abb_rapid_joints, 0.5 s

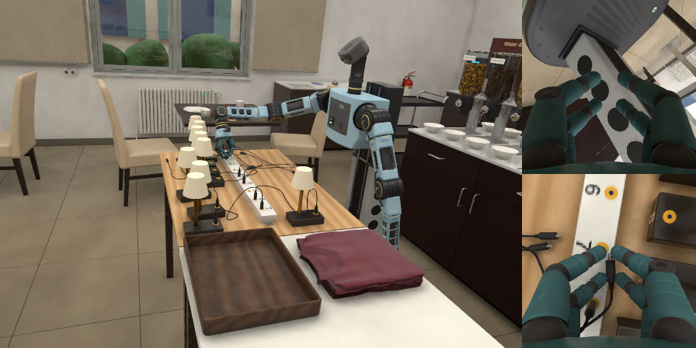R joints 64 27 -46 45 82 -95 -1, 591 -216 872, -10 49 -87, 98 20 0, 4, tips 18 -10 131, 19 10 131, -19 15 132, -19 -10 132. L joints -6 33 -97 33 7 50 -146, -25 223 473, -10 -77 -63, 66 -53 53, 17, tips 19 17 131, 19 -17 131, -19 -16 131, -19 17 131. Torso joints 667. Base. Camera 966 1540 1465, -29 -89 -36, -96 28 7
T_ROB_R: MoveAbsJ [64.1,27.0,-46.0,45.2,81.7,-95.2,-1.3], vmax, fine, tool0;
T_ROB_R: g_MoveTo 3.7;
T_ROB_R: Set_thumb [18.4,-10.2,130.8];
T_ROB_R: Set_index [18.6,9.8,131.2];
T_ROB_R: Set_middle [-18.6,14.7,131.6];
T_ROB_R: Set_ring [-18.6,-9.7,131.9];
T_ROB_L: MoveAbsJ [-5.6,33.2,-97.3,33.1,6.7,50.4,-146.0], vmax, fine, tool0;
T_ROB_L: g_MoveTo 17.2;
T_ROB_L: Set_thumb [18.6,16.8,131.2];
T_ROB_L: Set_index [18.6,-16.6,131.1];
T_ROB_L: Set_middle [-18.6,-16.4,131.0];
T_ROB_L: Set_ring [-18.6,16.7,131.1];
Set_torso [666.7];
Set_base [0.0,0.0,0.0];

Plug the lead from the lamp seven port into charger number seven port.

T_ROB_R: MoveAbsJ [64.8,27.5,-45.5,46.6,81.9,-96.6,-0.1], vmax, fine, tool0;
T_ROB_R: g_MoveTo 4.1;
T_ROB_R: Set_thumb [18.3,-10.3,130.7];
T_ROB_R: Set_index [18.6,10.0,131.2];
T_ROB_R: Set_middle [-18.6,7.8,129.7];
T_ROB_R: Set_ring [-18.6,-3.9,130.1];
T_ROB_L: MoveAbsJ [-5.6,33.2,-97.3,33.0,6.7,50.5,-146.0], vmax, fine, tool0;
T_ROB_L: g_MoveTo 17.6;
T_ROB_L: Set_thumb [18.6,16.4,130.7];
T_ROB_L: Set_index [18.6,-17.2,130.6];
T_ROB_L: Set_middle [-18.6,-16.8,131.1];
T_ROB_L: Set_ring [-18.6,16.5,131.1];
Set_base [0.1,0.1,0.0];
